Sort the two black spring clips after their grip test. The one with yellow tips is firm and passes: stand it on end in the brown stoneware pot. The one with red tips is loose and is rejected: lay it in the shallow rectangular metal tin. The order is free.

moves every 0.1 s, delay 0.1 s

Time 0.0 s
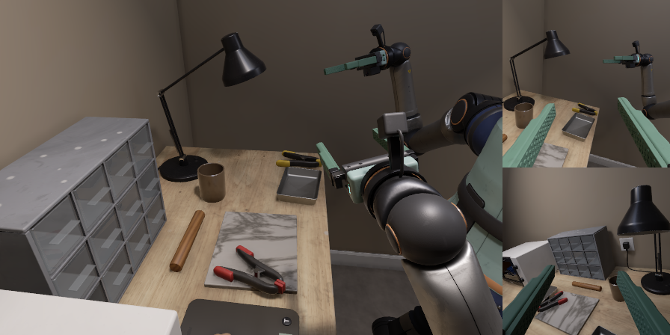C530 R562558482410506456461534586080e636621491 L543561370497508600597477505080e572610273

hold
R499501497502499500500 L500500499
R496503492504497500500 L501499497
R492505484507495501500 L502499493
R489508476511492501500 L503498489
R487510470515490501500 L504497486
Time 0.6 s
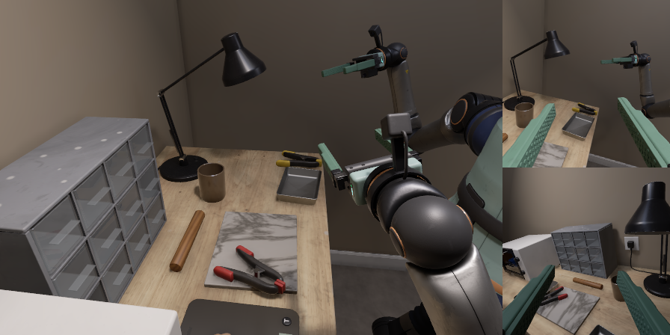C530 R561559478412509453457528586080e635620491 L543561369497508600597477505080e573610272

R486511467516489501500 L505496484
R485512467516489501500 L505496483
R485512467516489501500 L505496483
R485512468516489502500 L504496483
R485512468516489502500 L505496483
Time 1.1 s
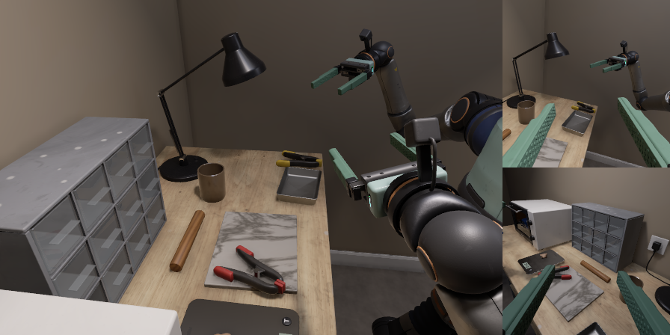C530 R551566459424525441439501579080e633614496 L546559359497508600597477505080e578610267

R485513468516489501500 L505496483
R486513469516489501500 L505496483
R486513470516489501500e480478506 L505496483
R485514470516489501500 L505496483
R485515470516489501500 L504496484
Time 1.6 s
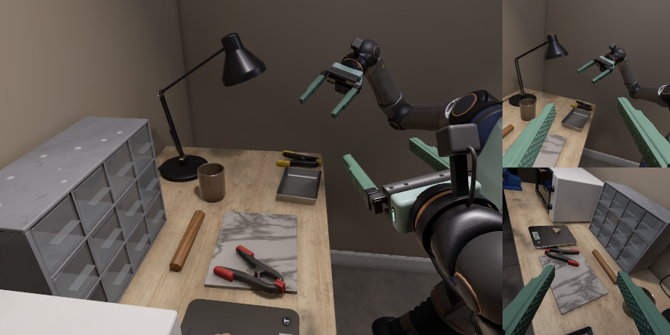C530 R543573442436543436424478561080e626602501 L549557350497508600597477505080e582610264

R485515470516489501500 L504497486
R486515470516489501500 L503498489
R486516470516489501500 L502498492
R486516471516489501500 L501499496
R485516472516489502500
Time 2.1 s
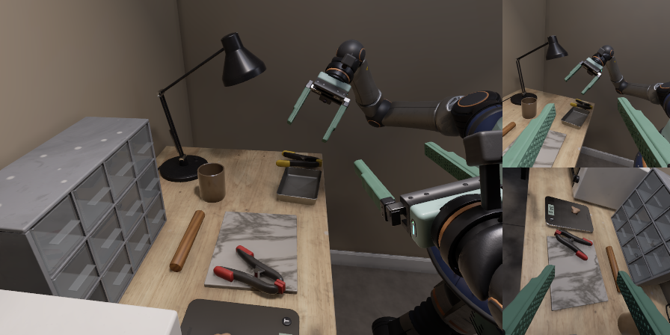C530 R535582426449562440414462535080e605596495 L550555344497508600597477505080e585610262

R485517472516489502500
R486518472515489501500
R486518473516489501500
R486518474516489501500
R486519474516489501500
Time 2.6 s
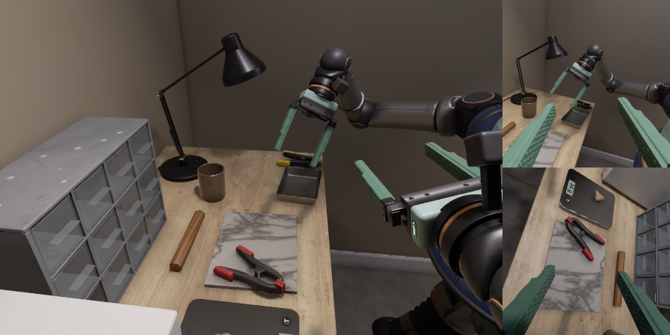C530 R526592411459578452411455503080e587592483 L550555344497508600597477505080e585610262

R486519474516489502500
R486520474516489502500
R486520476516490501500
R486521476516490501500
R486521476516489502500
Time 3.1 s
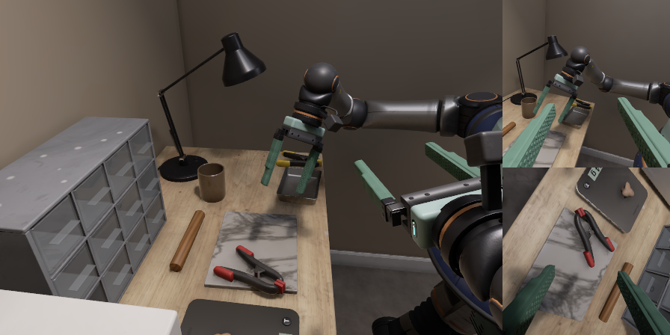C530 R518603397466589470414458471080e574586468 L550555344497508600597477505080e585610262

R487522477515489502500
R487523478516489501500
R487523479516489501500
R487524479516489501500
R487524480515489502500
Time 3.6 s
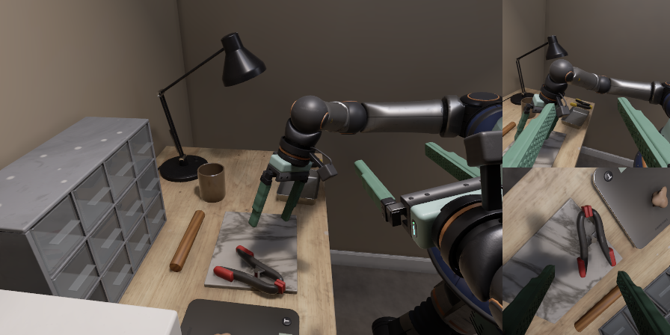C530 R511614386469595489423469445080e566582449 L550555344497508600597477505080e585610262

R488525480515489502500
R489523483515490502500
R492520488515490501500
R495515493512491501500
R497510498508494501500
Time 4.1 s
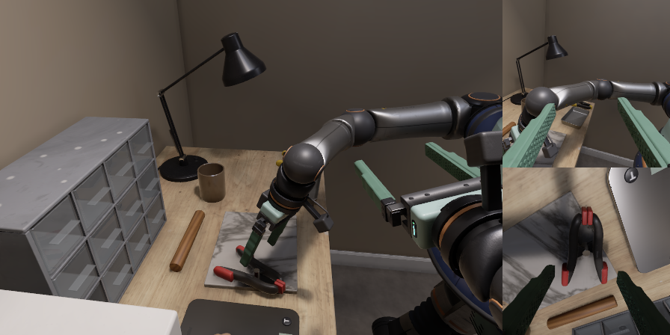C530 R505628377468594513438489423080e564580429 L550555344497508600597477505080e585610262

R499505500504497501500
hold
hold
hold
R499508500500501500500
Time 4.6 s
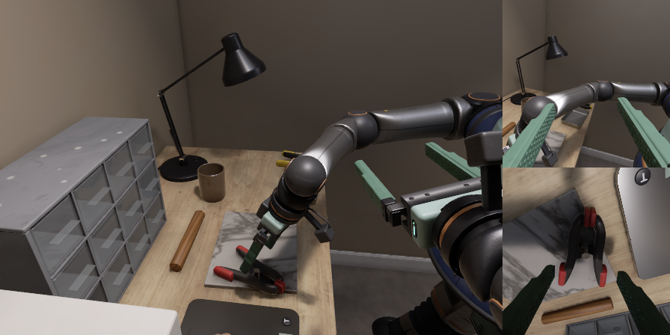C530 R504630376466593516441493420080e565580425 L550555344497508600597477505080e585610262

R499517499
R499525498
R499528499500501500500e502518495
R499523500
R499513500
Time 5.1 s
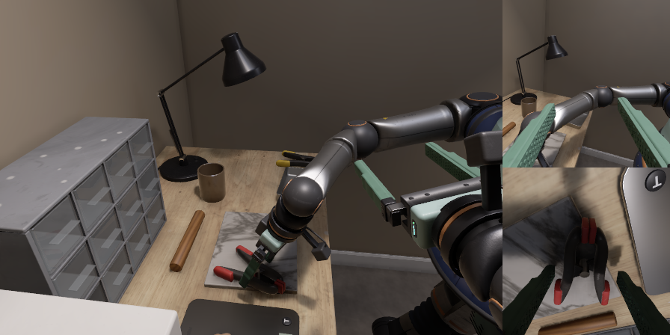C530 R504640376466593517440493420080e565585424 L550555344497508600597477505080e585610262

R500505499
hold
R500500500
hold
R500500500500500500460
R500500500500500500460
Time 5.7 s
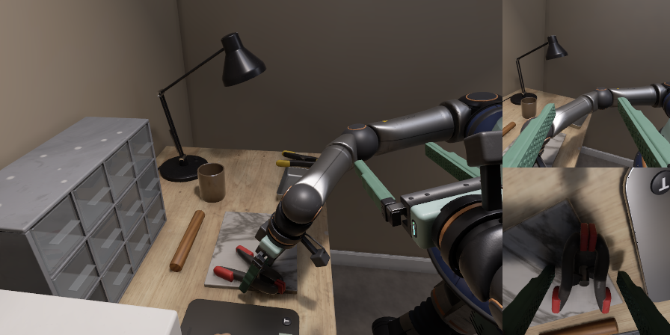C530 R504643376466593517440493421080e566587423 L550555344497508600597477505080e585610262

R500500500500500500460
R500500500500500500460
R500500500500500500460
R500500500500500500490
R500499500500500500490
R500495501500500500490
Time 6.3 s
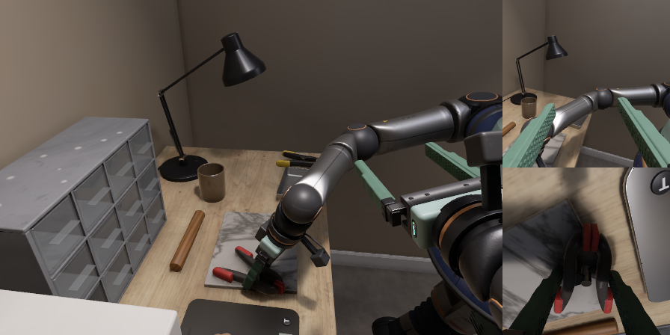C530 R504643376466593517440493421058e566587423 L550555344497508600597477505080e585610262

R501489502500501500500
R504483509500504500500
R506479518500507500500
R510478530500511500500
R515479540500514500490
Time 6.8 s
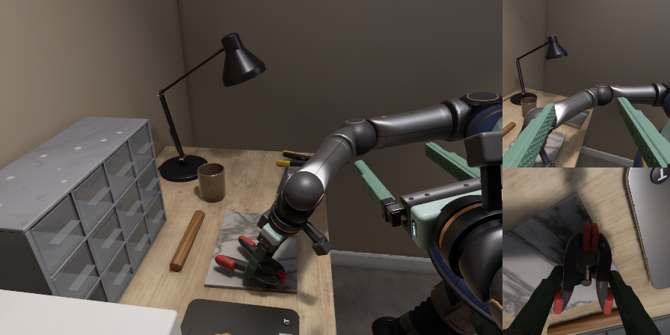C530 R505638379467593518437493423059e565585427 L550555344497508600597477505080e585610262

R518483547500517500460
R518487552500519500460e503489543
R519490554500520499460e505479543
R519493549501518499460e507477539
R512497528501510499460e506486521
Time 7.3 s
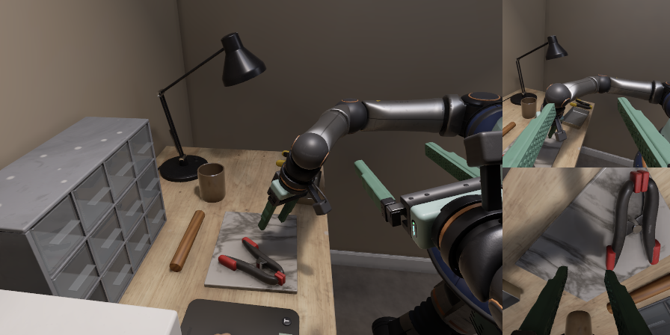C530 R515628405474593528415492448043e566578449 L550555344497508600597477505080e585610262

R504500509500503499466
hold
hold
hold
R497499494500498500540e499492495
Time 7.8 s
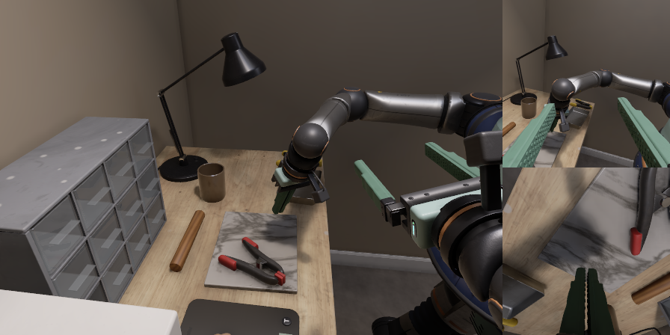C530 R518627412478593530411493456000e568575455 L550555344497508600597477505080e585610262

R494498486500496500540e497489488
R490496476500492500540e495490479
R485497466500489500540e494496471
R482502457500486500540e494500463
R480506453500485500540e495504457
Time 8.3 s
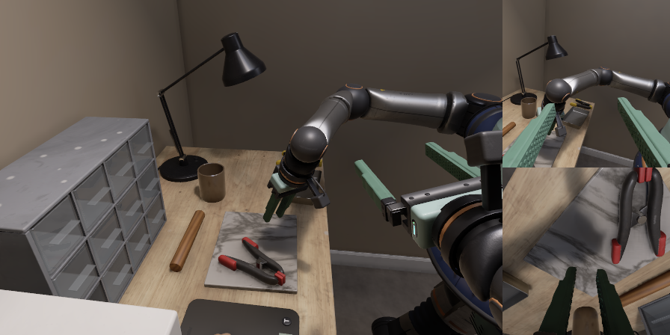C530 R514626402475593527416493446030e566571447 L550555344497508600597477505080e585610262

R483510459500486500540e498505463
R487512468500488500532e500507472
R491511480499492501500e499506481
R495509489499496501500
R498505496
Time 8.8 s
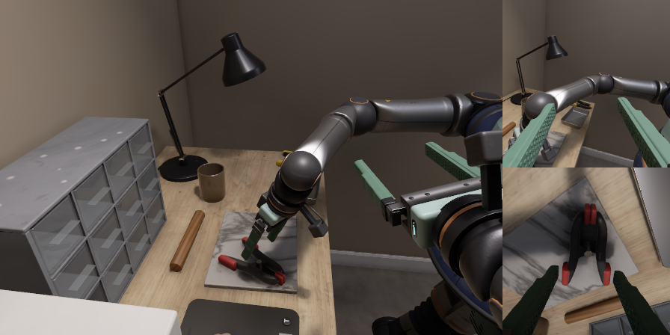C530 R505631383469593521430493429075e564574429 L550555344497508600597477505080e585610262

R499501499500499500500
R500500500
hold
R500501500
R501506501
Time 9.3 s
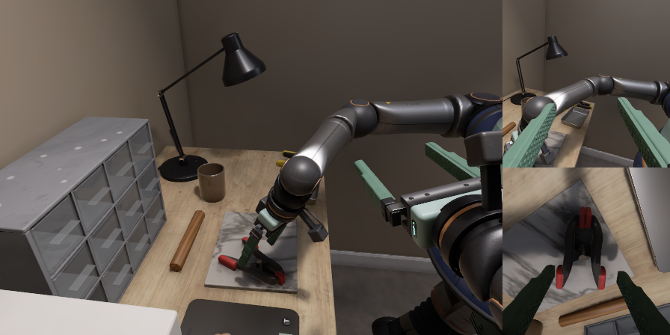C530 R505632382469593520432493427080e564574428 L550555344497508600597477505080e585610262

R502513501500499500500
R502521501
R501525500500499500500
R501519500
R500511500
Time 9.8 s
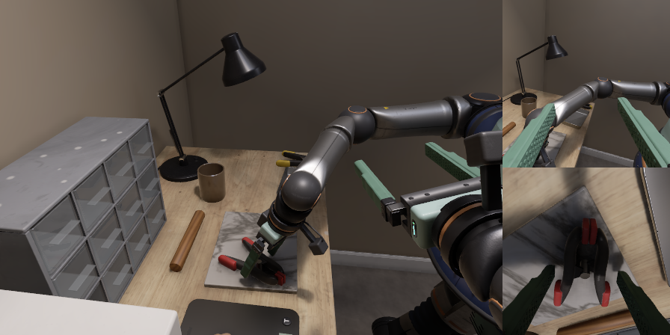C530 R505640382469593520433493426080e564579429 L550555344497508600597477505080e585610262

R500505500
hold
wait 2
R500500500500500500460
R500500500500500500460
R500500500500500500460
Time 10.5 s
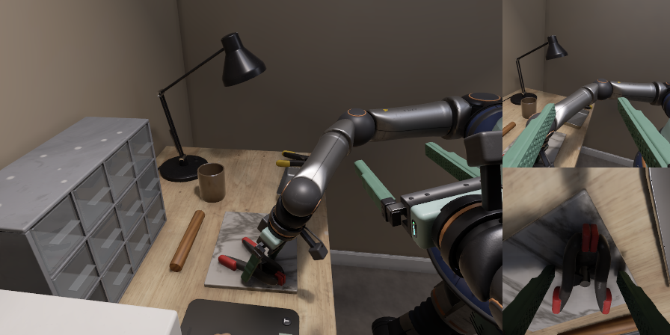C530 R506643382469593520433493426080e564580429 L550555344497508600597477505080e585610262

R500500500500500500460
R500500500500500500460
R500500500500500500490
R500496501500500500490
R500490501500500500490
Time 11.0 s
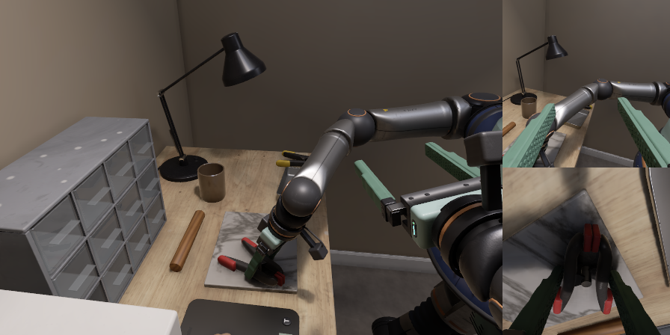C530 R506643382469593520433493426058e564580429 L550555344497508600597477505080e585610262

R502482507500503500500
R507476516500506500500
R512474529500511500500
R516478541500515500500
R519483549500518500500
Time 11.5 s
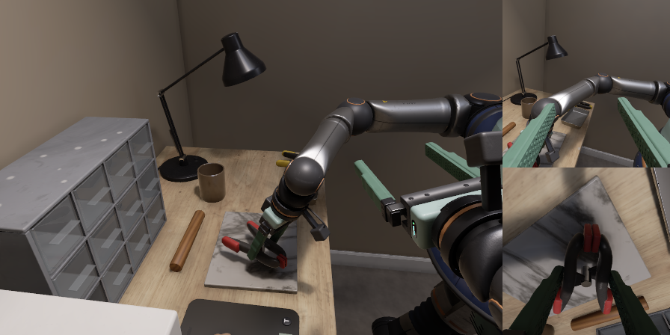C530 R509634389470593523426493433058e564575436 L550555344497508600597477505080e585610262

R520487553500519500500
R521490554500520500500
R521493554501520499500
R522495553501519499500e515490538
R522496553500519500500e519485539
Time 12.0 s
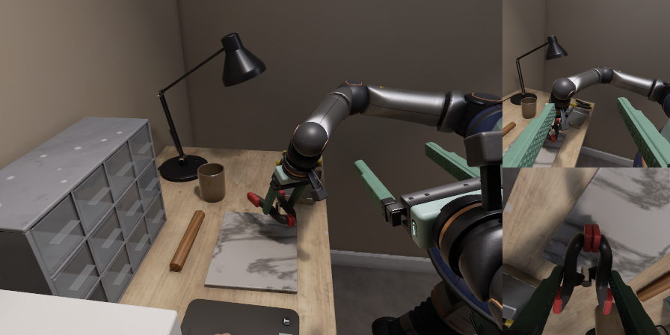C530 R520627417480593531408493462058e569571459 L550555344497508600597477505080e585610262

R522497553500519500500e521484536
R522500554500519499500
R521502552500519499500
R521504552501519500500
R520506549501519500500
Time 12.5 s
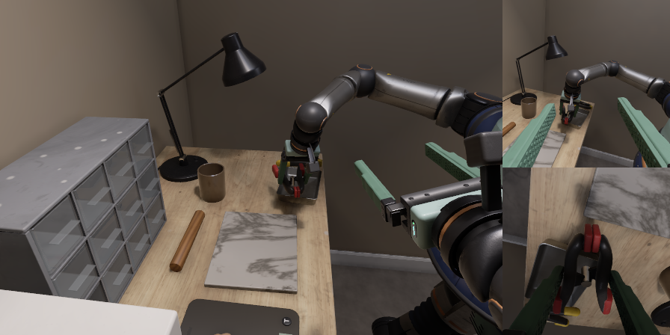C530 R531626443491593536401493493058e582566479 L550555344497508600597477505080e585610262

R519510544500518500500
R514511532500514500500
R508511519501509500500
R503507508501505500500
hold
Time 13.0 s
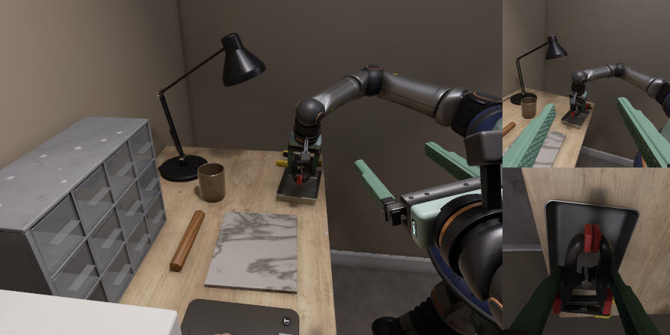C530 R541631466503593537403493525058e592570490 L550555344497508600597477505080e585610262

R500500500500501500500
hold
hold
hold
R499508502
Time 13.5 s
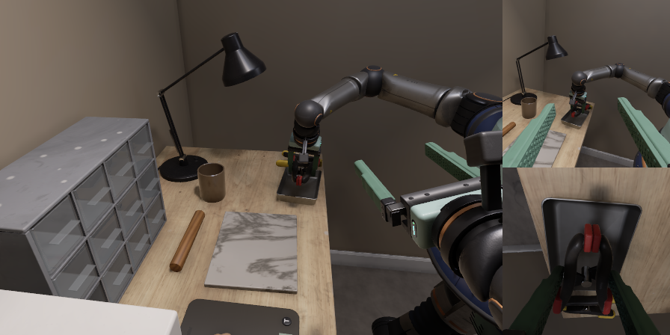C530 R541632466504593537404493527058e593570490 L550555344497508600597477505080e585610262

R499518504500499500500
R499526504
R500528502
R500523500
R500514500500500500512
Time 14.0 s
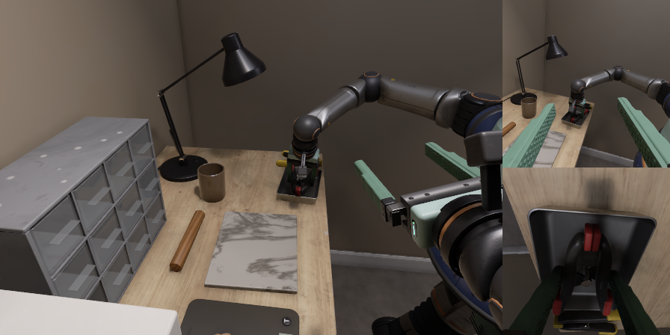C530 R541642468503593537404493527058e592574491 L550555344497508600597477505080e585610262

R500506500
hold
hold
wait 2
R500495500
R500489501
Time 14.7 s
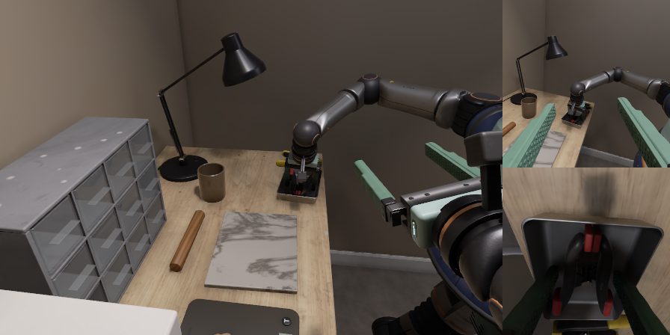C530 R541646468504593537404493526070e592576490 L550555344497508600597477505080e585610262

R500482502499502501500
R499477504498504501500
R498478507497508503500
R498482511497511504476
R498487515496514505500
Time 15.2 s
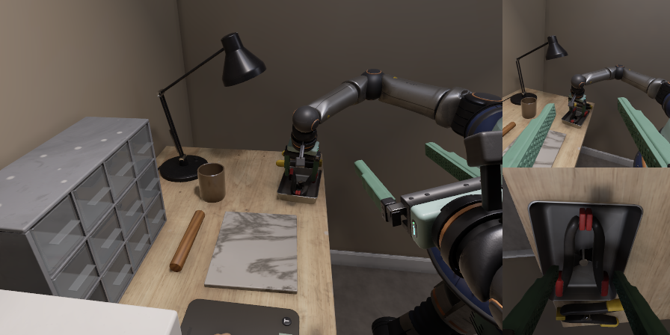C530 R541636469504594535406491533070e594573492 L550555344497508600597477505080e585610262

R497492518494517506500
R496495518494518507500e514497509
R497496518495518506500
R496496519495517506500
R496498519494517507500
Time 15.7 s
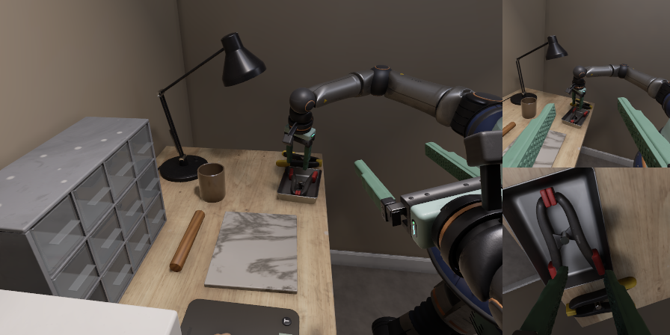C530 R539632479502597525422486561046e601571496 L550555344497508600597477505080e585610262

R496499519494518507500
R496498519494517506500
R496499519495517506500
R496500520495518507500
R495501519494518507500
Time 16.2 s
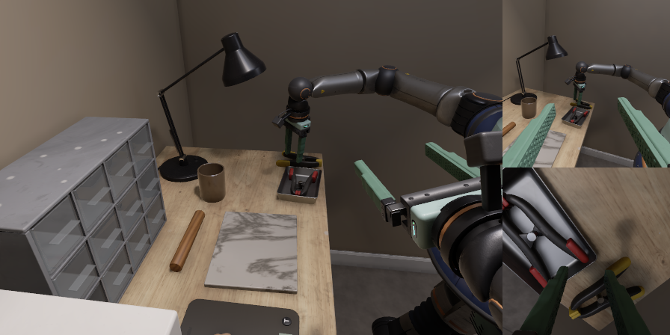C530 R537630489497599514448486584046e608572500 L550555344497508600597477505080e585610262

R496502519494517506500
R496502519495517506500
R495503519495517507500
R495504519495517507500
R495505518494517506500
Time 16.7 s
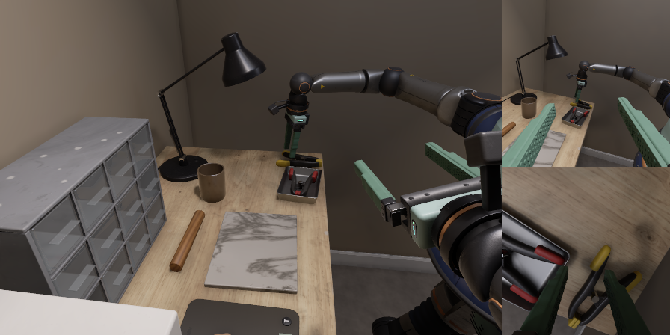C530 R535631500487599507480491598046e613574502 L550555344497508600597477505080e585610262

R496507515495516506500
R497508512496514505500
R498508508497510504500
R499506504498506503500
hold
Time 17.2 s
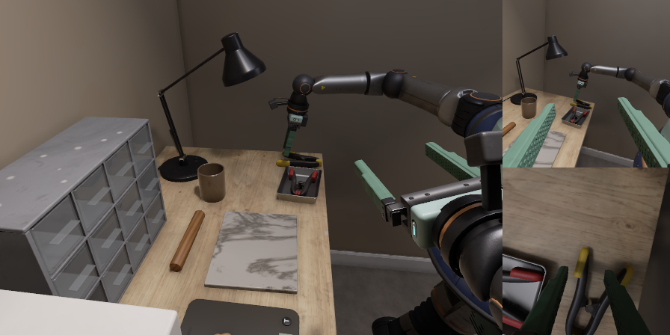C530 R533635508479598503508499600046e617576503 L550555344497508600597477505080e585610262

R500501499
R500500499500500500500
R500500500
R499501500
R498506499
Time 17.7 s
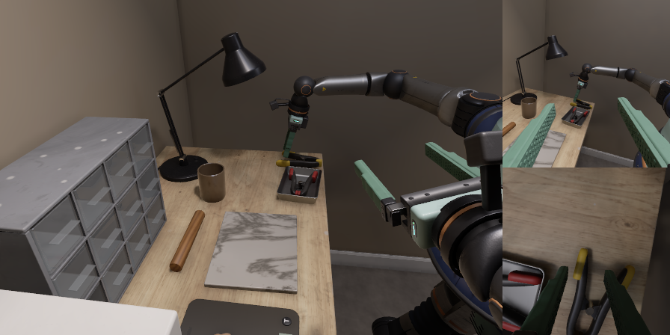C530 R533636508478597502510500599046e618576503 L550555344497508600597477505080e585610262

R497512497500501500500
R497518497
R498522498500501500500
R499518499
R500511500
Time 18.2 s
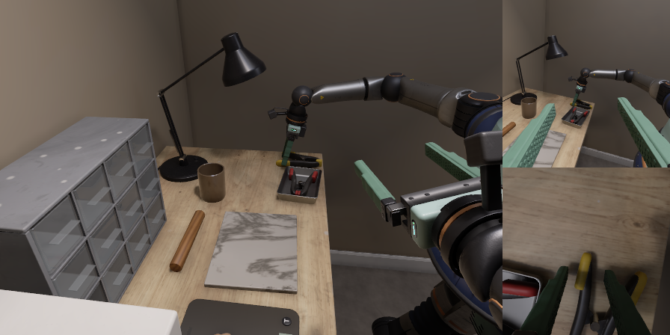C530 R532644507478597502511500599046e616579503 L550555344497508600597477505080e585610262

hold
R500501500
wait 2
R500500500500500500460
R500500500500500500460
R500500500500500500460
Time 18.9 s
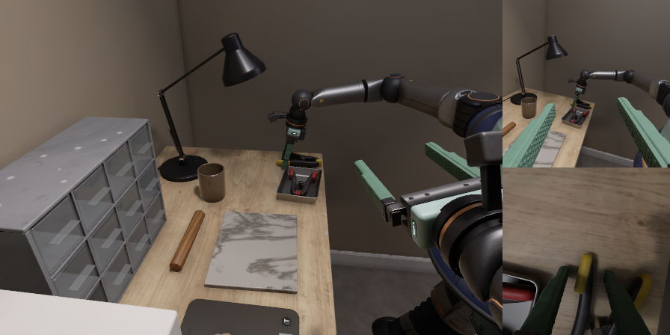C530 R532646507478597503511500599046e616579503 L550555344497508600597477505080e585610262

R500500500500500500467
hold
hold
hold
hold
R500497500
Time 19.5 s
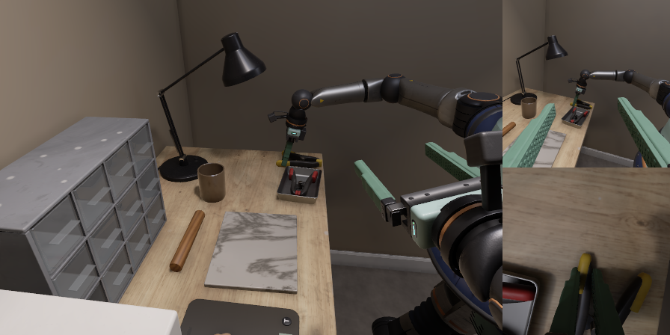C530 R532646507478597502511500599014e616579503 L550555344497508600597477505080e585610262

R500490500
R499480497500499502500
R498471492500498506500e510490504
R497464486500496510500
R495463480500494514500
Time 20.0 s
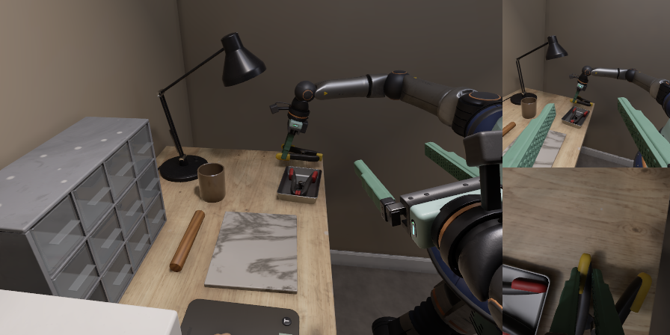C530 R531636504471596502509500600014e618577504 L550555344497508600597477505080e585609262

R491464475500493516500
R488464472499493518500
R485466471499493518500
R482468470500493518500
R479470470500493518500
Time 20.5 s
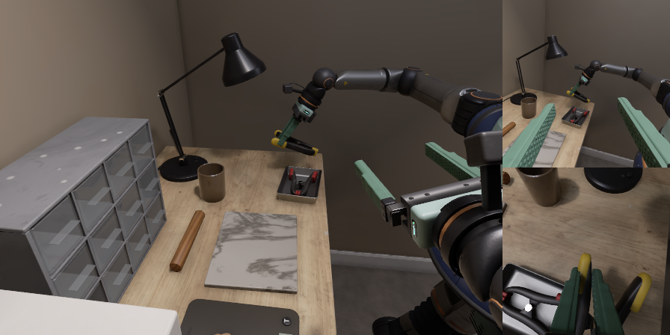C530 R525617490443582497496501600014e628575506 L550555344497508600597477505080e585609262

R476472470499492518500
R474474470499492518500
R472476470500493518500
R470477471500493518500
R468478472500493518500e483500496 Le500500499
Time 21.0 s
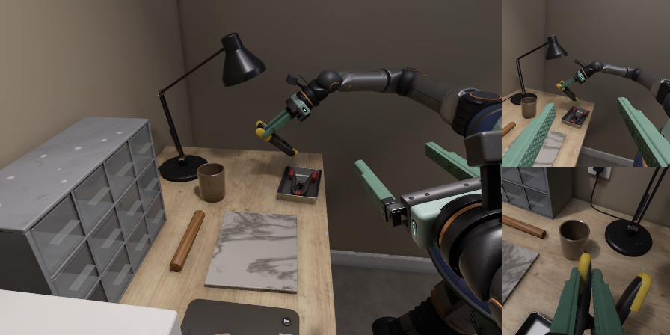C530 R512604476421561489484497599014e626575505 L550555344497508600597477505080e585609262

R466481473500493518500
R464482474500493519500
R463484475499493519500
R463485477499493518500
R462486479500493518500
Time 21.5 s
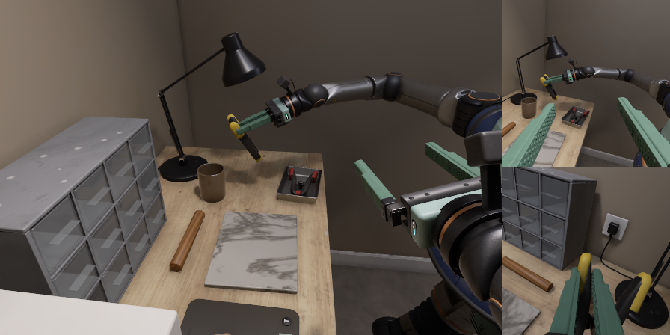C530 R491592460407528476472489595014e614578502 L550555344497508600597477505080e585609262

R461487480500493519500
R463490483500493518500
R467494487500494517500
R476498491500495515500
R486503495500497510500
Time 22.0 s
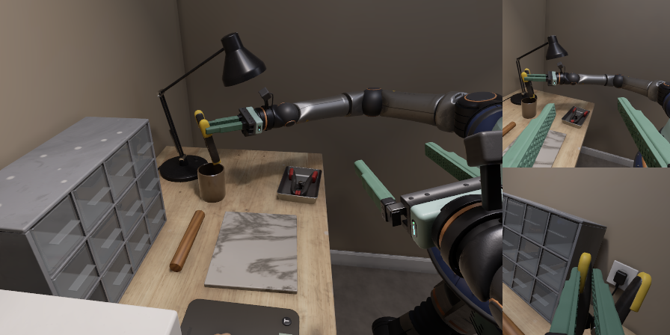C530 R472587451407497463465478591014e597587493 L550555344497508600597477505080e585609262

R494503499500498506500
R499501500
hold
hold
hold
hold
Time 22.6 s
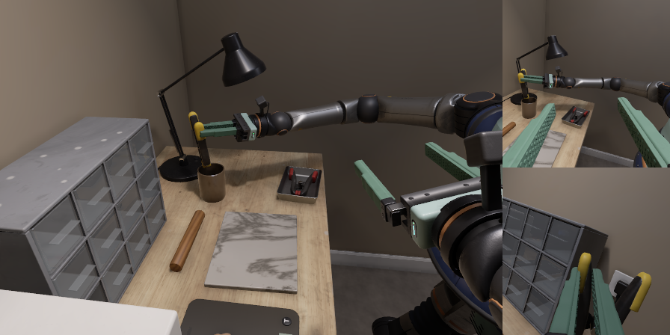C530 R470588450409490461464475590014e594591490 L550555344497508600597477505080e585609262

R500506503
R501514506
R503524507
R504530506
R504533504
R504534502
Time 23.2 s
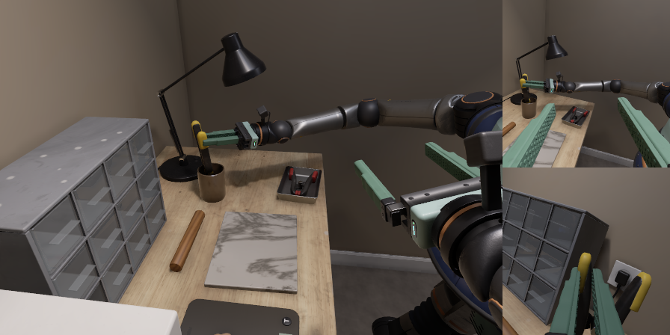C530 R470596452409490461464475590014e595595489 L550555344497508600597477505080e585609262

R504533501
R504529501
R503521501
R501513501
R500506501
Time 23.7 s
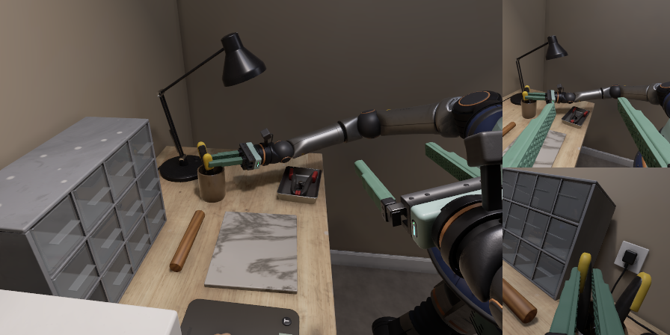C530 R473613453409490461464475590014e596602487 L550555344497508600597477505080e585609262

hold
hold
R500502501500500499526
hold
hold
